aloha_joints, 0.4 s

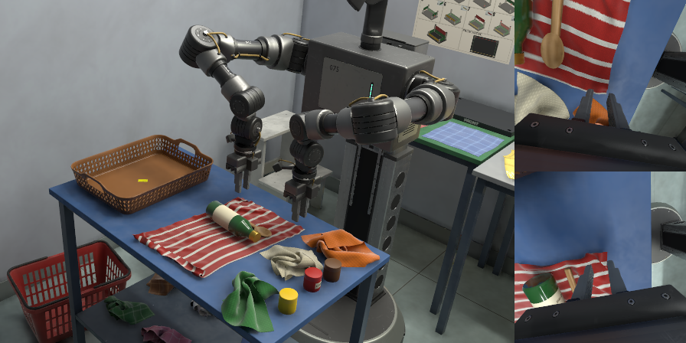R joints 103 19 -121 122 -61 -4 99, 419 -157 53, 0 -1 -100, -100 0 0, 26. L joints 98 7 -113 116 -67 -2 106, 410 68 53, 0 0 -100, -100 1 0, 26. Torso joints 705. Base. Camera 1591 918 947, -67 -58 -47, -68 73 7
[1.706, 0.128, -1.965, 2.021, -1.177, -0.036, 1.850, 0.23, 1.792, 0.328, -2.119, 2.132, -1.065, -0.067, 1.727, 0.24, 0.705, 0.000, 0.000, 0.000]

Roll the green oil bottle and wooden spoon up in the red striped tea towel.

[1.704, 0.124, -1.965, 2.020, -1.177, -0.039, 1.853, 0.23, 1.789, 0.335, -2.121, 2.138, -1.063, -0.073, 1.723, 0.24, 0.705, 0.000, 0.000, 0.000]
